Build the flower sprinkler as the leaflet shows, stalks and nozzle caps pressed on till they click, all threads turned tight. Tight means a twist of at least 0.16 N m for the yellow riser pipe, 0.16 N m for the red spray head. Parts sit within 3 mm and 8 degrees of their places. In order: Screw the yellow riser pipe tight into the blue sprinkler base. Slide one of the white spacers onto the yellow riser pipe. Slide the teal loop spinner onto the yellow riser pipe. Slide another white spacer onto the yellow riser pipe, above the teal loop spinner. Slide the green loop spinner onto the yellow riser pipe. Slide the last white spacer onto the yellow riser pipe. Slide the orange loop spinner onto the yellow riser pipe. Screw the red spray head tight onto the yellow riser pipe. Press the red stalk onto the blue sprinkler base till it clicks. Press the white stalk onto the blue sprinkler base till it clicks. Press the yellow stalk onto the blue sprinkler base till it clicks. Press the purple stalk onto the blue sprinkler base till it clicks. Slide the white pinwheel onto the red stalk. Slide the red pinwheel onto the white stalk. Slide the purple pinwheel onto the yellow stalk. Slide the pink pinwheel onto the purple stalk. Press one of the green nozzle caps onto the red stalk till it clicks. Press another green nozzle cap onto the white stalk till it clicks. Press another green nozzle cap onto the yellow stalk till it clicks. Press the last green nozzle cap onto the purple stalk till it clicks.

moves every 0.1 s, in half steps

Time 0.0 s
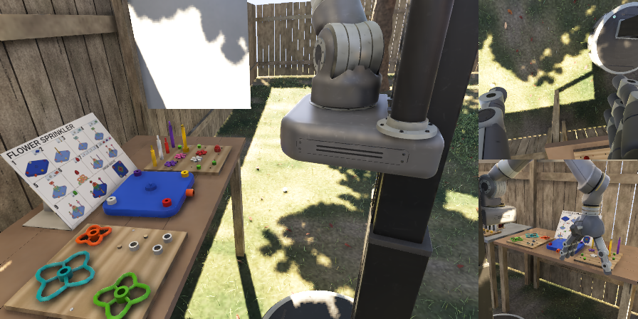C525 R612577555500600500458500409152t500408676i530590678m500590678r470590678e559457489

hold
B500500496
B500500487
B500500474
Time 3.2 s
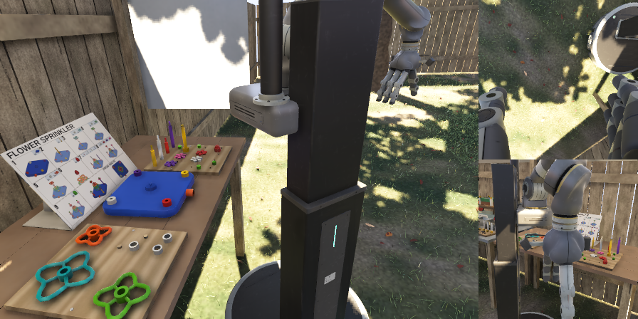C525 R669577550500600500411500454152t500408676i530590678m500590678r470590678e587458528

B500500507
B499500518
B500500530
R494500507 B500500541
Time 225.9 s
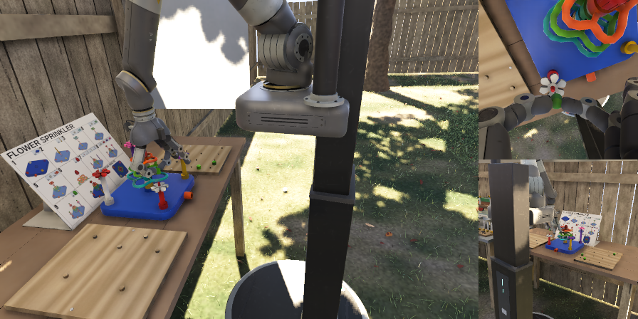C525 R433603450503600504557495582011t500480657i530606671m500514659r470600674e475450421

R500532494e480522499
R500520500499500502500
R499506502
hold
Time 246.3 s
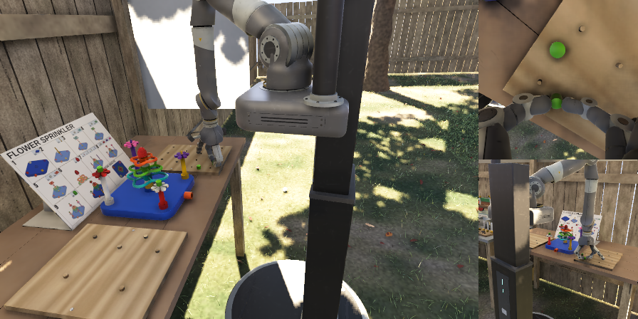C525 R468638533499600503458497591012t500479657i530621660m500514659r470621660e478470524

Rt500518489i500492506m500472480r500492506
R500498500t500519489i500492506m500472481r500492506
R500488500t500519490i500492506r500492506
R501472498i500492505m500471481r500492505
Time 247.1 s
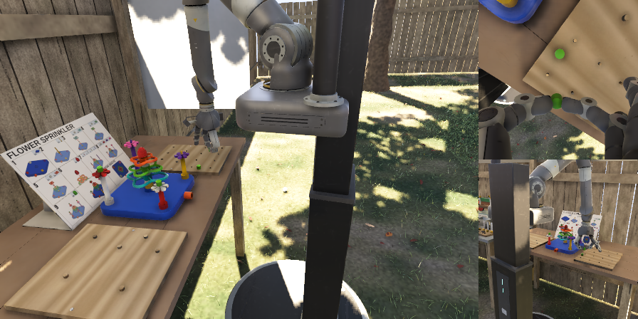C525 R465617529498600503459496591011t500480657i530602673m500514659r470602673e475455507

R456406442500504500500e503428383
R449422428501506498500e506444390
R439442415499506498500e502460401
R432462409499506498500e496476416
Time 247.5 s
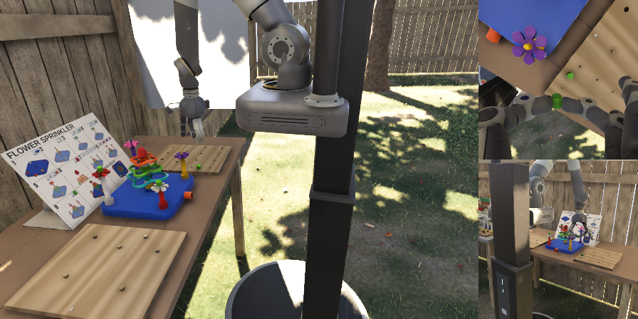C525 R455603515498600504462496592011t500480657i530598675m500514659r470598676e477442483

R436484416500506500500
R447500429500506500500
R466510451
R480514474
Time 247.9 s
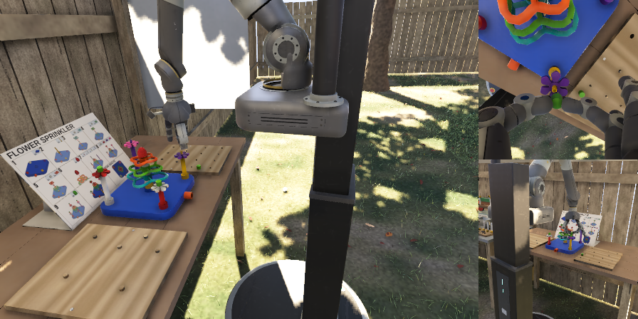C525 R443602499499600504466496594011t500480657i530598676m500514659r470598676e473442470

R492510492
hold
R500500500
hold
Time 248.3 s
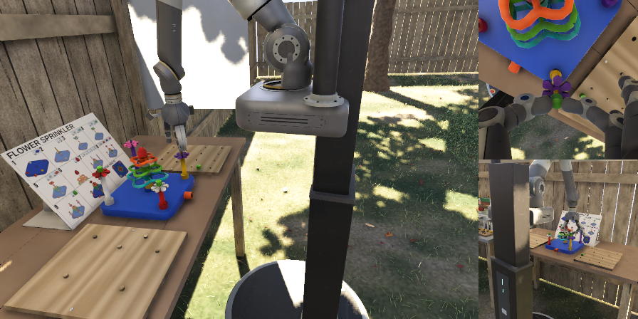C525 R443603498499600504466496594011t500480657i530598676m500514659r470598676e472443470

hold
hold
hold
R500502500502502501500
R500504500
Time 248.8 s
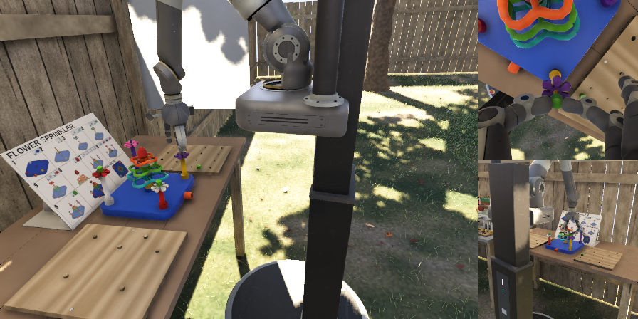C525 R443603498499600504466496594011t500480657i530598676m500514659r470598676e472443470

R500506500
R500506500
R500508500
R500510500
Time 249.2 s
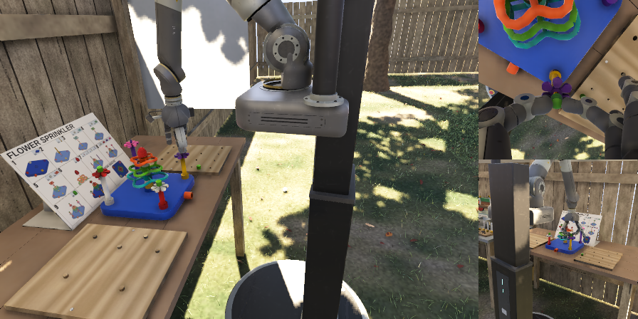C525 R443605498499600504467495594011t500480657i530598676m500514659r470598676e471444470

R500512500
R500512500
R500510500
R500510500
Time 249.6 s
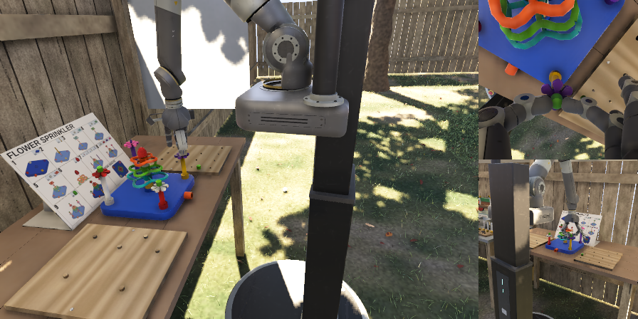C525 R443607498499600504467495594011t500480657i530598676m500514659r470598676e469445472

R500512500
R500516500
R500520500
R500524500
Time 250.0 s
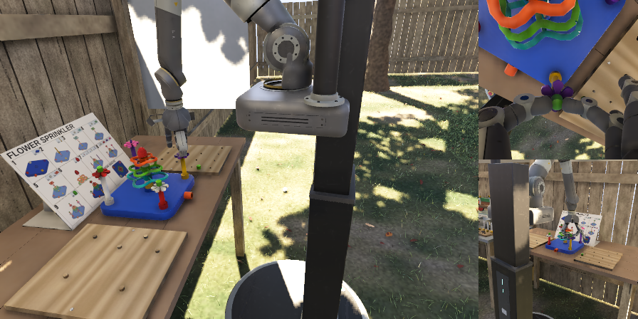C525 R443608498498600504467495594011t500480656i530598676m500514658r470598676e468446472

R499526502
R499500502
hold
hold
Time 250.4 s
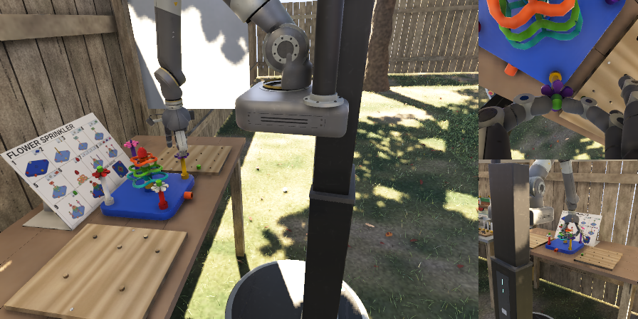C525 R443607498499600504467495594011t500480656i530598676m500514658r470598676e469446472

hold
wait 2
R500500500
R500496500
R500496500
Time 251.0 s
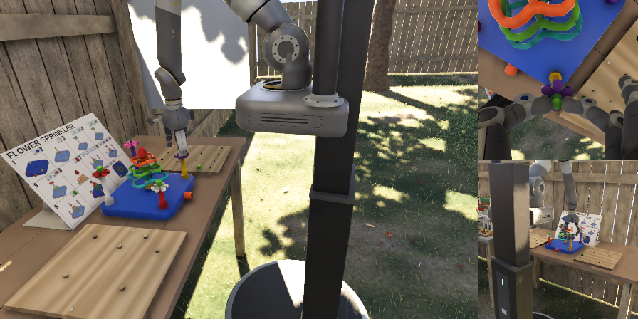C525 R443607498499600504466495594011t500480657i530598676m500514659r470598676e469446472

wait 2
Rt500510495m500484491
R500500500t500500499m500499500
Rt500498500m500501500
R500498500t500497500m500502500
R500488500t500497499m500503499
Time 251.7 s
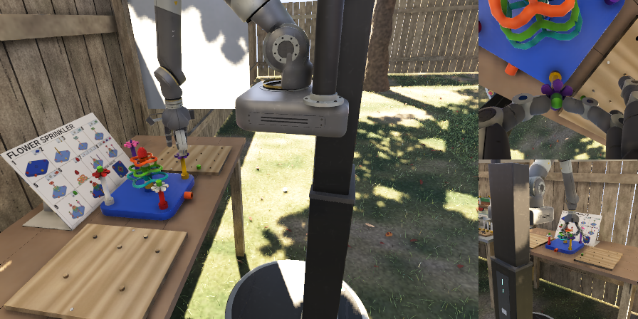C525 R442607498499600504466495594015t500478657i530598676m500516660r470598676e469445472

R502474501t500493501i500508496m500509500r500508496
R503460503t500491501i500515491m500512500r500515491
R506458510t500494501i500514491r500514491
R511472534500506500500i500512492r500511492
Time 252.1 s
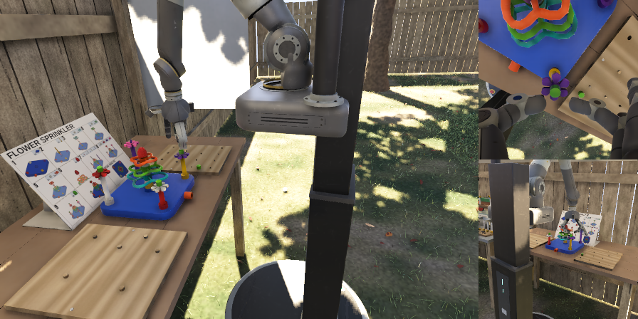C525 R443599499498600505466495594033t500470658i530610669m500527660r470610669e475440468

R520494562498512499500i500512491r500511491
R529522583498516499500i500511491r500511491
R533548592498516499500
R529576583500514500500r500505496
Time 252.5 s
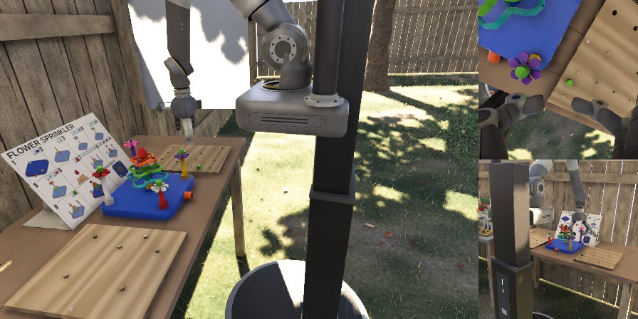C525 R449603516499600503477496597036t500469658i530622660m500528660r470622659e474444482

R522596562500512500500i500504497
R515600537500508500500
R506590516i500502498
R501566502
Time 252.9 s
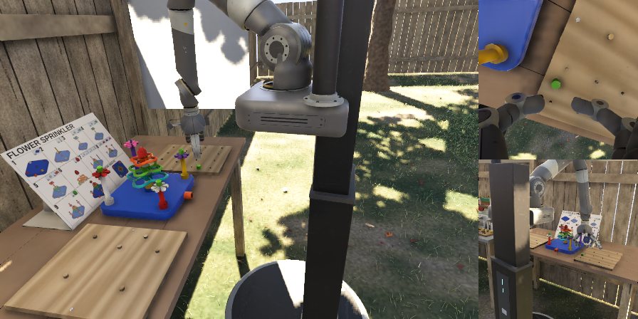C525 R453624526500600503483497598036t500469658i530624657m500529660r470625657e466460501

R501540498
R501516498
R500504500
hold
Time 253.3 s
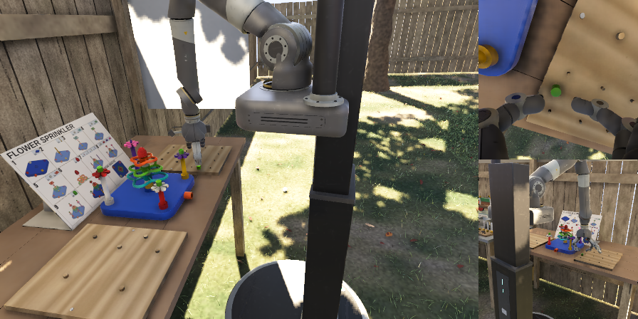C525 R453630525500600503483497598036t500469658i530625657m500529660r470625657e465464505

hold
R501514498t500504500m500496500
R501528498t500505500m500495500
R498532499t500505500
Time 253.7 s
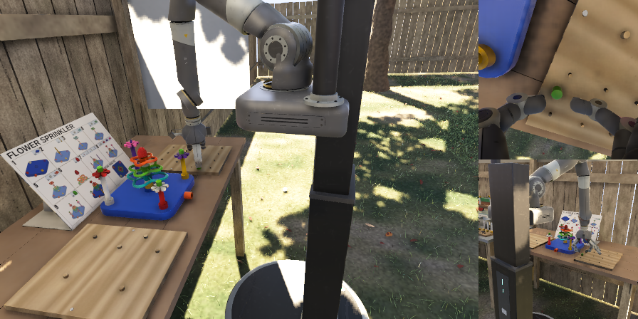C525 R453633525500600503483497598031t500472658i530625657m500526660r470625657e464467506

R498528501m500495500
R500520500t500503500m500495500
R502512501t500503500
Rt500503499m500495500
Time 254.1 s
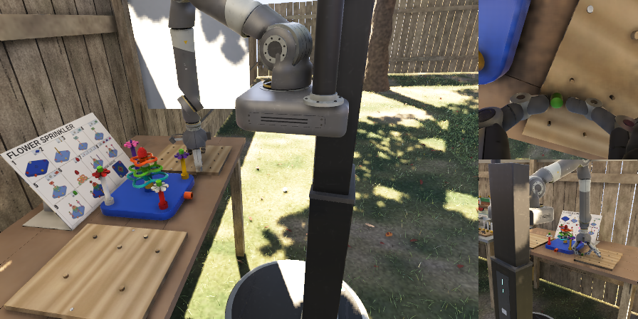C525 R453638525500600503483497598022t500475658i530625657m500520660r470625657e463471509

Rt500504499m500495500
Rt500504500
Rt500504500m500495500
Rt500502498i500499501m500495497r500499501
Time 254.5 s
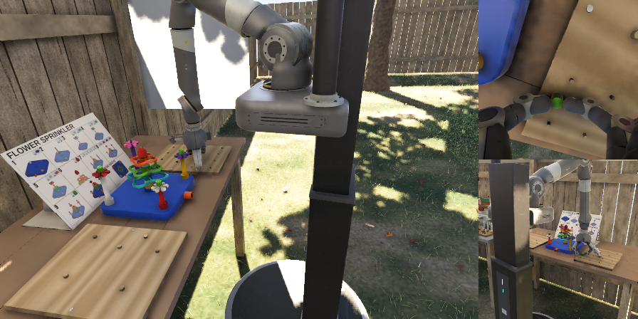C525 R452638525499600503483497598015t500479658i530625657m500517660r470625657e463471509

Rt500509494i500494505m500483490r500495504
Rt500516490i500493506m500474482r500493506
Rt500518489i500492506m500472481r500492506
R500498500t500519489i500492506m500471481r500492506
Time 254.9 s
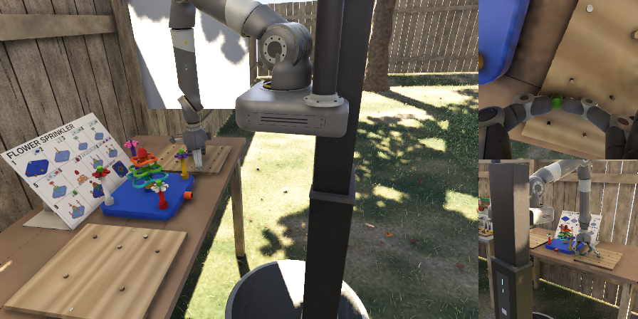C525 R452638525499600503483497598011t500480656i530618662m500514659r470618662e463471509

R500484500i500492506r500492506
R498464499i500492505r500492505
R496434499i500492505m500471480r500492505
R492404498i500492505r500492505
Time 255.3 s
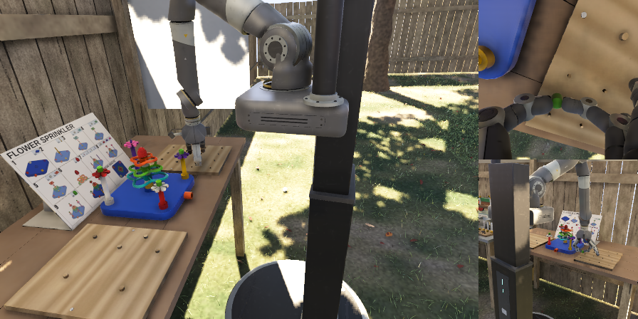C525 R452629525499600503483496598011t500480657i530608669m500514659r470608669e465464504

R475386491i500492505r500492505
R454382485i500492505r500492505
R429390478
R409404475
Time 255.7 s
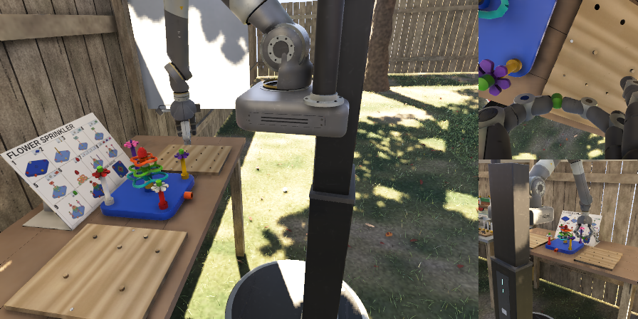C525 R443604522499600503483496598011t500480657i530599675m500514659r470599675e470447483

R394424471
R382442467
R375460463
R373476463
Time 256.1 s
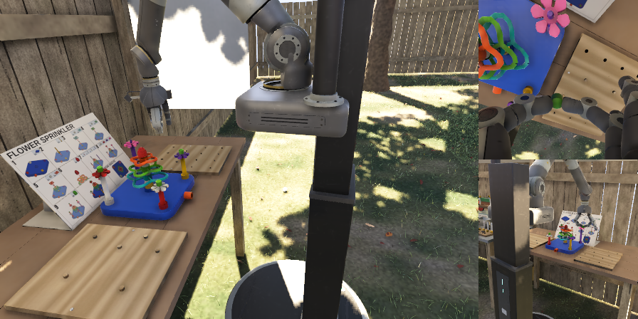C525 R417590515500600503483497598011t500480657i530598676m500514659r470598675e466448469

R380494467
R396508471
R431518479
R464520488501500502500
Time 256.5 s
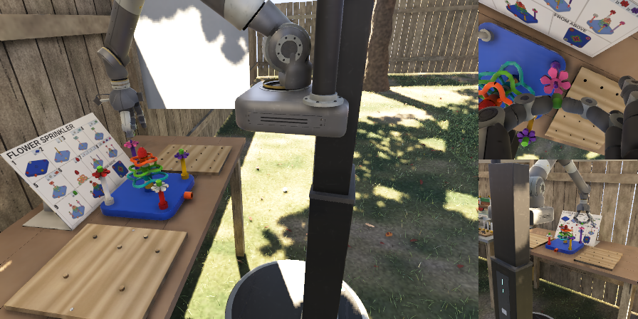C525 R395591509500600503483497598011t500480657i530598676m500514659r470598675e457458464

R488512497
R498504501
hold
hold
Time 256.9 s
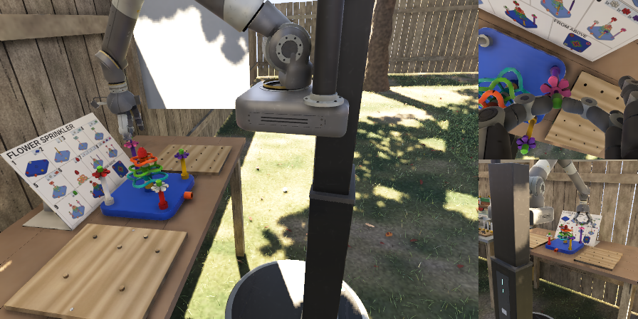C525 R394593508500600504483496598011t500480657i530598676m500514659r470598675e455459464

hold
R500502500498500499500
R500504500
R502504501498500499500
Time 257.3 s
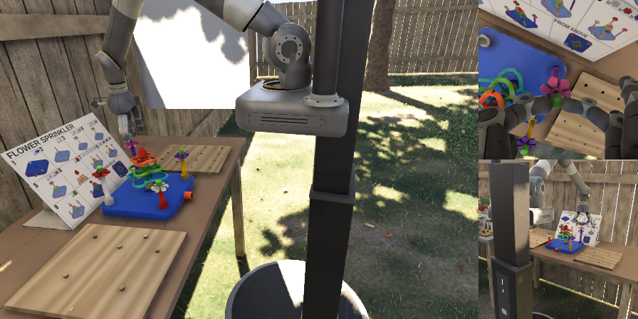C525 R394594509500600503483497598011t500480657i530598676m500514659r470598675e455459464

R502506499
R500508500
R500510500
R500510500
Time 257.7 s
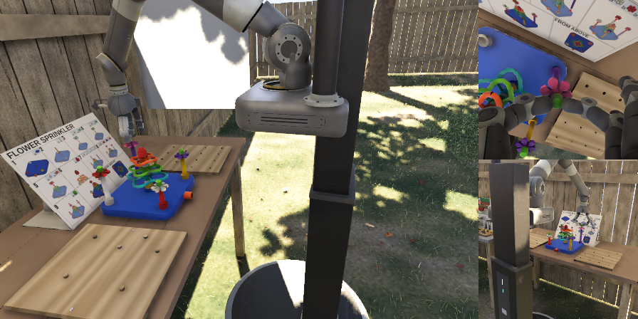C525 R394596509500600503483497598011t500480657i530598676m500514659r470598675e455460465

R500510500
R500510500
R500512500
R500512500
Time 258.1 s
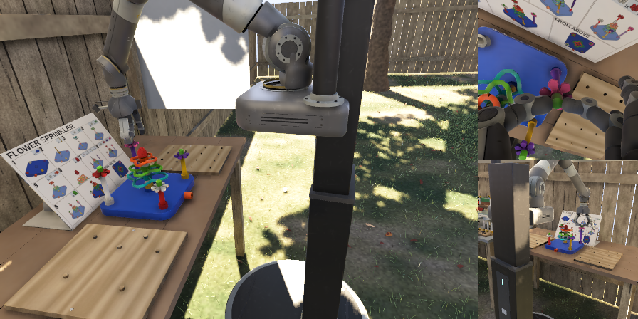C525 R394597509500600503483497598011t500480657i530598676m500514659r470598675e454461465

R500516500
R502522501
R502526501
R500528500
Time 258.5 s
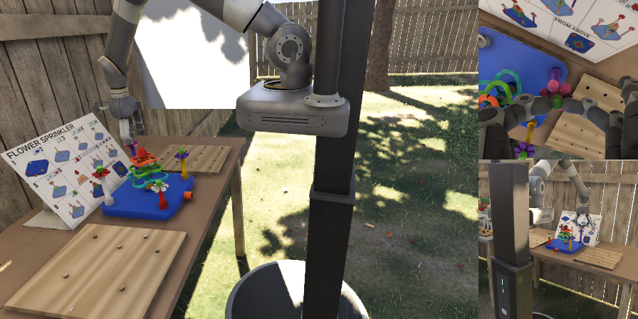C525 R394598508499600503483497598011t500480656i530598676m500515658r470598675e454462465

R500532500
R498502501
R499500502
hold
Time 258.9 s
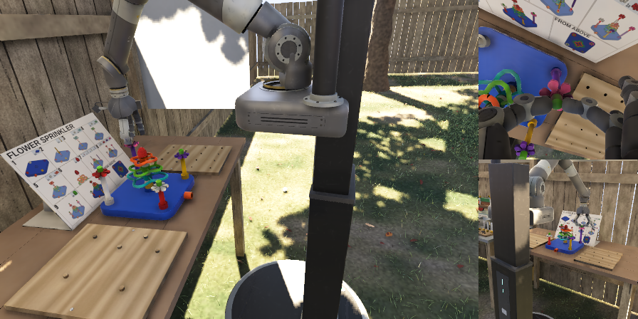C525 R394597508500600503483497598011t500480656i530598676m500514659r470598675e454462465

hold
hold
hold
R500500500
R500496500
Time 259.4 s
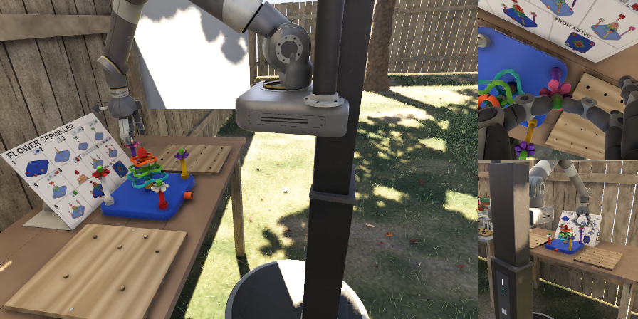C525 R394597508500600503483497598011t500480656i530598676m500514659r470598675e454462465

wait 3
Rt500510495m500484491
R500500500t500500499m500499500
Rt500498500m500501500
R500498500t500497500m500502500
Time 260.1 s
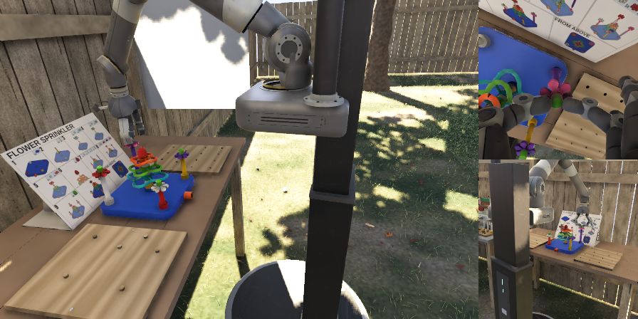C525 R394597508500600503483497599015t500478657i530598676m500516660r470598675e454461465

R500486500t500497500m500503500
R502470501500502500500t500492501i500508496m500509500r500508496
R507444506500508500500t500485501i500515491m500517500r500515491
R513424514500520500500t500484508i500514491m500522511r500518488
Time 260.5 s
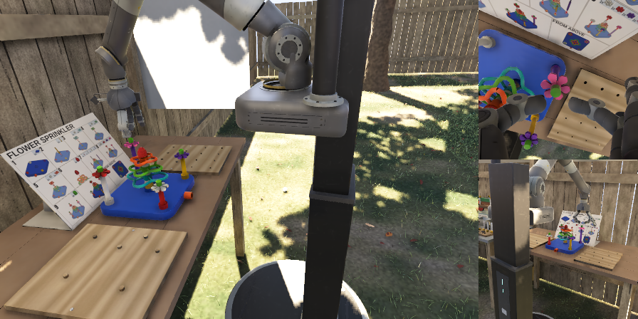C525 R395588509500600503488497599036t500469658i530608670m500528660r470608670e457457464

R529424529500542500500t500486511i500511493r500515489
R545438539498562499500i500511492r500511491
R549454547498574499500i500509492r500508493
R552468552498578499500i500505496
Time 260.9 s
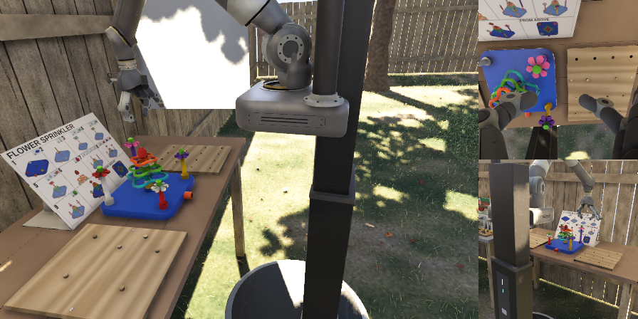C525 R403576517500600502529498596061t500457668i530618663m500541671r470621660e463450462

R552476552498580499500i500505496r500503497
R556482553498580499500t500500499
R556488551500580500500i500505496
R556494553500580500500t500500499
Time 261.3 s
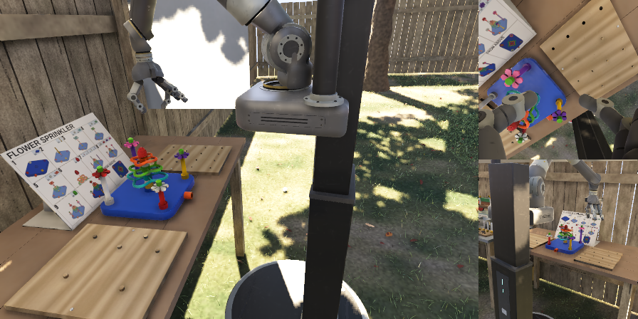C525 R417571530500600501584500554061t500457669i530624658m500541671r470624657e465448462

R554498552500580500500
R554504552500580500500i500502498
R549508547500572500500
R543512539500562500500
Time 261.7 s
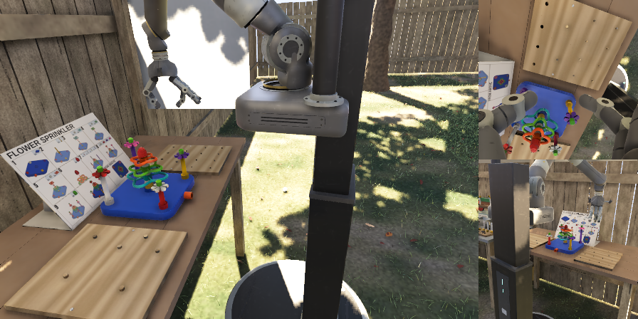C525 R428572541500600500600500498061t500457668i530623659m500541671r470624657e462451464

R530514527500542500500
R517516515500522500500
R507510506501510498500
hold
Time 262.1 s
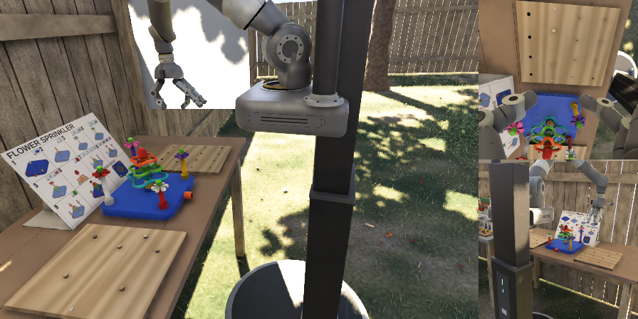C525 R431575544500600500598500481061t500457668i530623659m500541671r470624657e460454465

R500500500
hold
hold
hold
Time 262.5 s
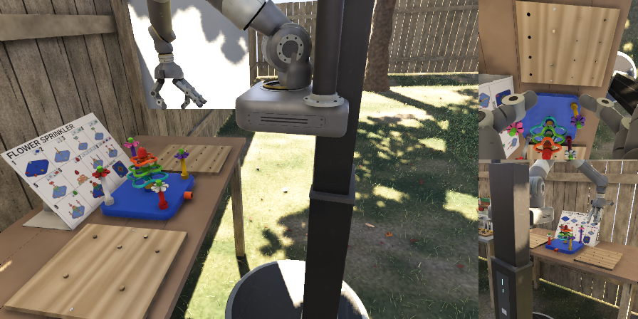C525 R431575544500600500598500482061t500457668i530623659m500541671r470624657e460454465

hold
hold
hold
